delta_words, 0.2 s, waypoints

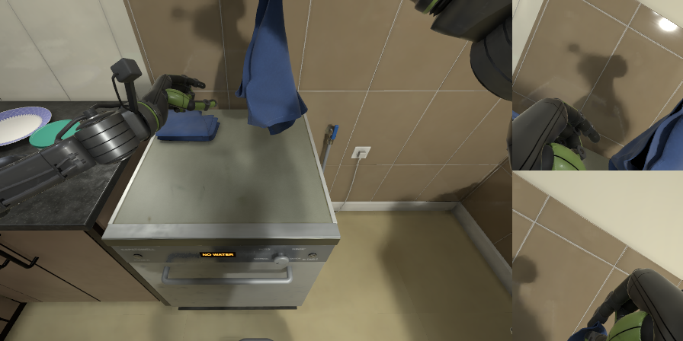R 27 61 575, -1 78 62, 20 -61 77, 0, tips 14 38 123, 17 52 124, 7 45 63, -10 43 56, -22 42 51. L -110 241 463, 79 32 52, 48 20 -85, 30, tips 15 -16 124, 15 -78 125, 6 -43 74, -10 -40 66, -21 -39 59. Base. Head 0 46. Camera 528, 0 72 69, 100 0 0

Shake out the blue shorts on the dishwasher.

R up 1t506535481i507468480m500500500r500500500l500500500 L left 2 up 2 away 11 tipaway 4 cw 6 tipleft 2 open 2t500502500i500498500m500500500r500500499l500500500 B500500500
